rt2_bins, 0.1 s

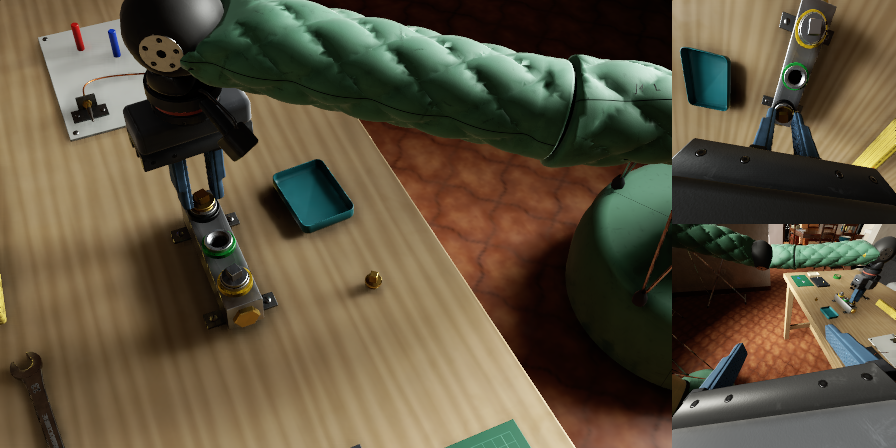R 627 -168 260, 10 92 -38, 97 0 26, 110. L 1048 242 72, 0 0 -100, 98 22 0, 23. Camera 1067 824 693, -18 -62 -76, -97 25 2

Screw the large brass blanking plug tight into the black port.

0 128 128 128 128 128 128 0 128 128 128 128 128 133 202
